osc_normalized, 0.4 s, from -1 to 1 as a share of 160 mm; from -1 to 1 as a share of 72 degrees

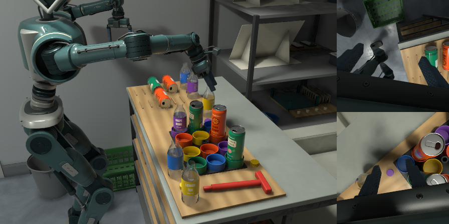R 647 -249 215, 42 -22 -88, -47 -88 -1, 49. L 359 429 259, -1 0 -100, 87 -50 -1, 110. Base. Camera 130 -1436 763, 23 86 -46, 96 -27 -2

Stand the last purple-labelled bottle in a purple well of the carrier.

[0.055, 0.727, -0.005, -0.012, -0.028, 0.201, 0.21, 0.000, 0.000, 0.000, 0.000, 0.000, 0.000, -1.00, 0.000, 0.000, 0.000]
